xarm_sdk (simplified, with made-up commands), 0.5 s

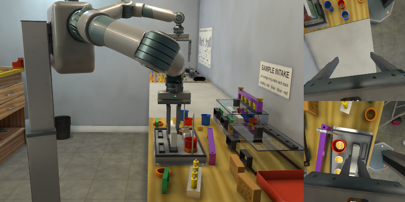R 374 -383 99, 0 1 -100, -92 40 0, 23. L 750 275 327, 0 0 -100, -89 46 0, 128. Base. Camera -164 -1388 483, 39 89 -22, 92 -40 0
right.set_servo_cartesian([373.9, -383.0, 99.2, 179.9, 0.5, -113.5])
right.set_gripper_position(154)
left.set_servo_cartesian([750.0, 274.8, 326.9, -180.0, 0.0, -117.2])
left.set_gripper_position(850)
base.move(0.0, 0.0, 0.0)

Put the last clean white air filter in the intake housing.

right.set_servo_cartesian([372.8, -385.7, 77.4, 180.3, 1.1, -113.3])
right.set_gripper_position(116)
left.set_servo_cartesian([749.5, 274.8, 327.3, -179.9, 0.0, -117.2])
